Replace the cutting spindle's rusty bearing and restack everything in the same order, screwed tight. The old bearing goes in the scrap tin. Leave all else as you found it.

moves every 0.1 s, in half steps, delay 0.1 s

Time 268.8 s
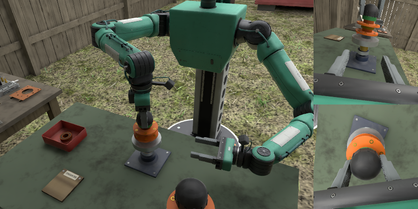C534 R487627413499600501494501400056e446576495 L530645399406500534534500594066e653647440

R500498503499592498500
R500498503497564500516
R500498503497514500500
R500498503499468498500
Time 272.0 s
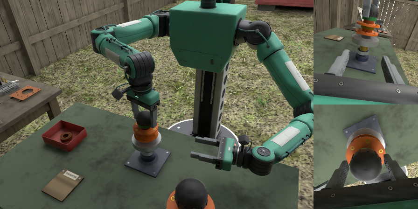C534 R487628413500600500424500565072e445582495 L530645399406500534534500594066e653647440

R498498504500520500480
R498498504500544500500
R500498503500570500500e505500496
R500500503500588500500
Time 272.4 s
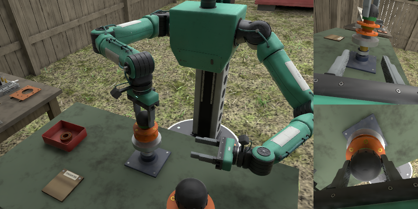C534 R487628413500600500434500575057e445582495 L530645399406500534534500594066e653647440

R500500503502598499500e503496500
R500500503502600499494 Le498496494
R500500503500600500500
R498500504500602500500
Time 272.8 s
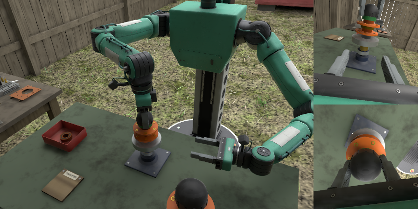C534 R487628413500600499495501600057e445581495 L530645399406500534534500594066e653646440

R498500504502600499500
R498500504502602499500e503500497
R500500503502600499500
R500500503502600499500
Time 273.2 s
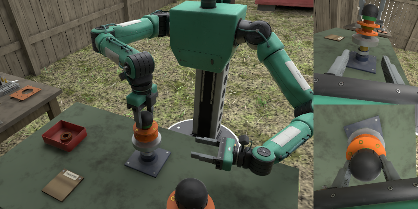C534 R487628413500600499562501578057e445581496 L530645399406500534534500594066e653646439

R500500503502600499500e506498495
R498500504502598499500
R498500504502580499500
R498500504502564499500
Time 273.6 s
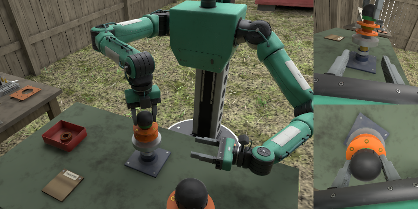C534 R487628413499600499598501519057e445579496 L530645399406500534534500594066e653646439

R500498503502554499500e504496499
R501498504502554499500
R500498503502554499500
R500498503500554497500
